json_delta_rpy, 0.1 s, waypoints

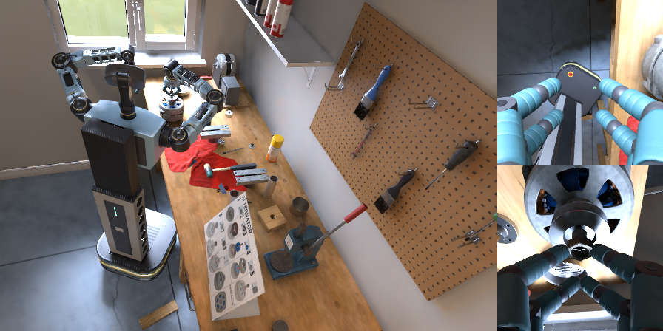R 522 -2 180, 36 15 -92, -39 92 0, 19, tips 18 -18 131, 19 17 131, -19 7 128, -19 -7 128. L 398 181 200, 2 2 -100, 51 -86 0, 36, tips 19 26 131, 19 -26 131, -19 -26 131, -19 25 131. Base. Camera -919 -617 1281, 69 3 -72, 24 -95 19

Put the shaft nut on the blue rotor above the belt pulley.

{"right": {"position": {"x": 0.3, "y": -2.9, "z": -0.6}, "rotation": {"roll": -0.1, "pitch": 0.1, "yaw": -11.5}, "grip": 0.04, "thumb": {"thumb_x": 0.2, "thumb_y": 6.5, "thumb_z": -2.0}, "index": {"index_x": -1.0, "index_y": -10.3, "index_z": -3.5}, "middle": {"middle_x": 0.0, "middle_y": -1.6, "middle_z": -0.9}, "ring": {"ring_x": 0.0, "ring_y": 1.3, "ring_z": -0.5}}, "left": {"position": {"x": 0.0, "y": -0.3, "z": 0.1}, "rotation": {"roll": 0.1, "pitch": 0.0, "yaw": -0.3}, "index": {"index_x": 0.0, "index_y": 0.2, "index_z": 0.0}, "middle": {"middle_x": 0.0, "middle_y": 0.2, "middle_z": 0.3}, "ring": {"ring_x": 0.0, "ring_y": -1.5, "ring_z": -0.3}}, "base": {"forward": 0.0, "left": -0.2, "turn_left": 0.0}}
